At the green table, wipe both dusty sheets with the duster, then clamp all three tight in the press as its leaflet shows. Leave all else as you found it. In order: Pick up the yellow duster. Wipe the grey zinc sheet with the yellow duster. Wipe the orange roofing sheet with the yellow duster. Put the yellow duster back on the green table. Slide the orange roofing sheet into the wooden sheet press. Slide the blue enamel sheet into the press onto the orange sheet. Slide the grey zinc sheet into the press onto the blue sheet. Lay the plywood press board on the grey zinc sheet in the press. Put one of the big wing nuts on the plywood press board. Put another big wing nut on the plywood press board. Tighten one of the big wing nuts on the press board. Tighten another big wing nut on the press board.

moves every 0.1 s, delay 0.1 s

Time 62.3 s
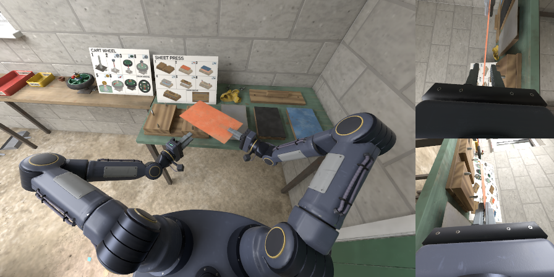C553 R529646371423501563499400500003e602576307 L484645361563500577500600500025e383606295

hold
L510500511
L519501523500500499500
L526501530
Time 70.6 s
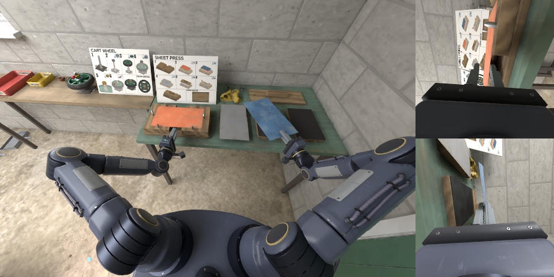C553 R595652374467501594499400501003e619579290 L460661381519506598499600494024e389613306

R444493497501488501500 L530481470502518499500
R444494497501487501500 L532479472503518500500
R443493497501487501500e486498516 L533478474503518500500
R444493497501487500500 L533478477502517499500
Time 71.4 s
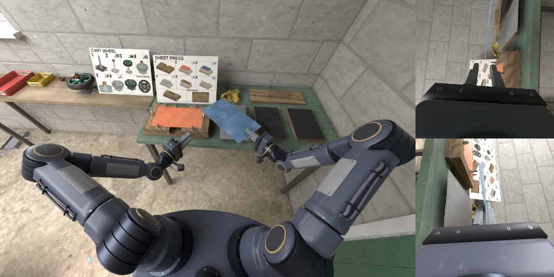C553 R549647372435501576499400500003e609576301 L484646362562500579500600500027e386600300

R451494497501488501500 L501499499
R460495497500490501500
R476496497500494501500
R492498498501498500500
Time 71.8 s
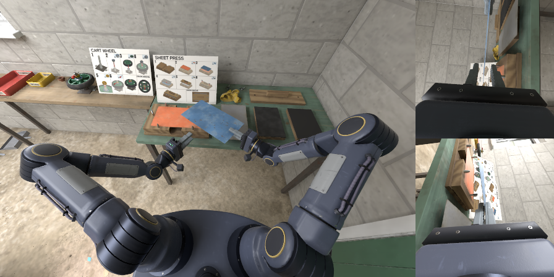C553 R530645371423501564500400501003e603576307 L484646361564500577500600501027e386599299

hold
R501499499501500501500
R501498499
hold
R501498499501500501500 L505499505
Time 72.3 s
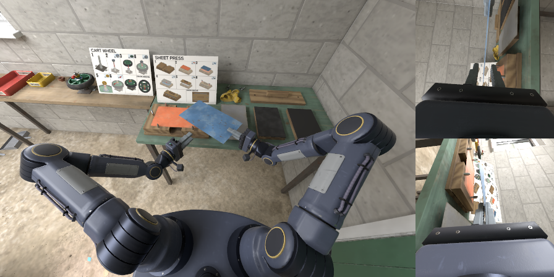C553 R529645371423501563499400500003e602576307 L484646361564500577500600501027e386600299

L514499517499500499500
L522500527
R500499499501500501500 L526500531
R500499499 L523500527
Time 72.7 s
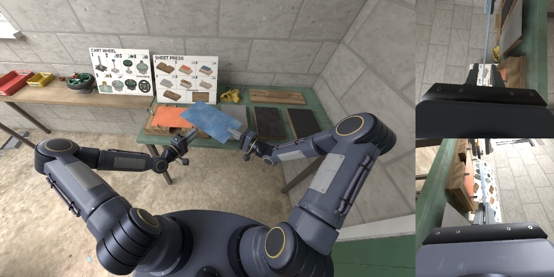C553 R529645371423500563500400500003e602576307 L490646370564500577501600500027e390601305

L519499522
L512499514500500500473
L506499506
hold
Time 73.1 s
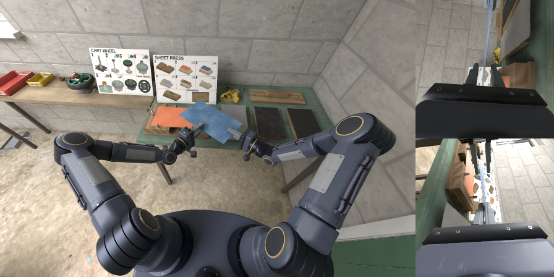C553 R529645371423500563500400500003e602577307 L497646378564500577501600500026e397603314

hold
hold
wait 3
R500499499500500500519
R501499499
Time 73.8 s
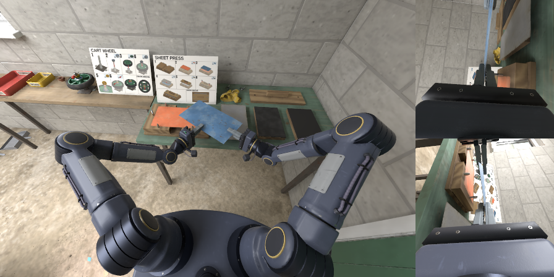C553 R529646371423500563500400500003e602577307 L497646378564500577501600500003e397603314

L500499499500500500500
R501499498501500501500
L500498499
R502499497 L498498500
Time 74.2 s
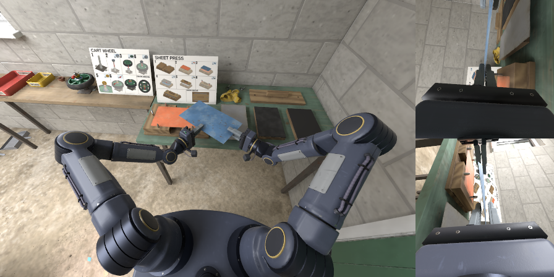C553 R529645371423500563500400500022e602576307 L497646378564500577501600499003e397603314

R512499489 L488498508
R522501481501501500500 L476498518500498500500
R522512481503507500500 L465499525500494500500
R516524486506514501500 L460499527499489500500
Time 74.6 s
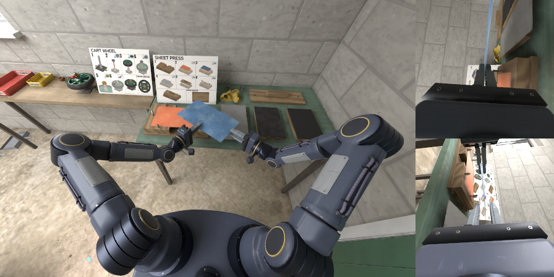C553 R534645367423500564500400499022e605576304 L493646382563501578501600499003e395602312

R508530493506518501500e508543515 L462500524498485501500
R503531497505519501500 L466499519498483502500
R500529500502519501500 L469499515498482501500
R500525501501519502500 L471500513498482501500
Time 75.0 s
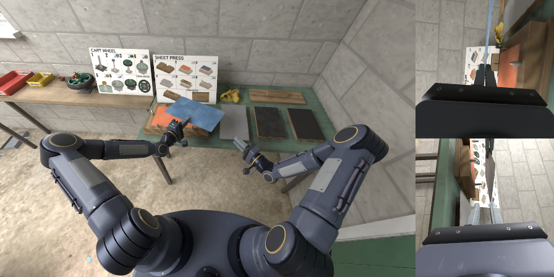C553 R538656364439494579500400492022e609591309 L477646392547504588499600496003e394598309

R500520502500520502500 L472500512498482501500
R500517503498519502500 L473499511498483502500
R501514505497519501500 L473499511498483502500
R502513505497519501500 L475499510498484501500
